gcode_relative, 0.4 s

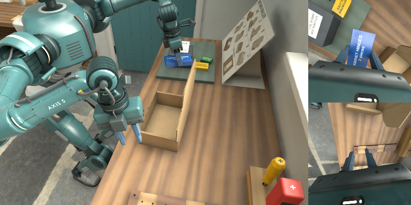R 488 -351 953, 18 2 -98, 91 38 17, 33. L 486 144 896, 20 10 -97, 43 -90 -1, 58. Base. Camera 688 -669 1430, -27 67 -69, 94 34 -4

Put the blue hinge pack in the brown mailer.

T2 G91 G1 X-2.6 Y-97.6 Z-3.5 A0.0 B0.0 C-7.2 S51.8
